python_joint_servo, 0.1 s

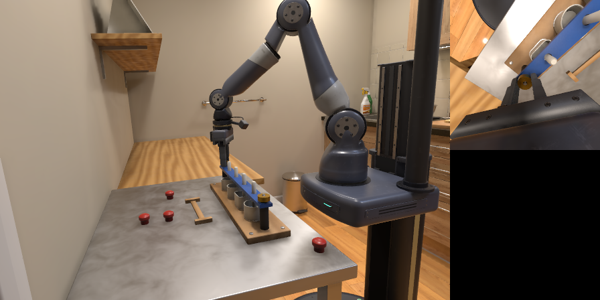R joints 32 29 100 0 51 0, 395 -205 101, 0 0 -100, 52 85 0, 27. Torso joints 529. Base. Camera 645 725 342, -26 -95 -20, -96 27 -6
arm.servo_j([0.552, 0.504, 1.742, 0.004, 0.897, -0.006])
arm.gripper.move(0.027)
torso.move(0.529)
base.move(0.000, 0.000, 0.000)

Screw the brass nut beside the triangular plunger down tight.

arm.servo_j([0.554, 0.505, 1.742, 0.004, 0.895, 0.481])
arm.gripper.move(0.015)
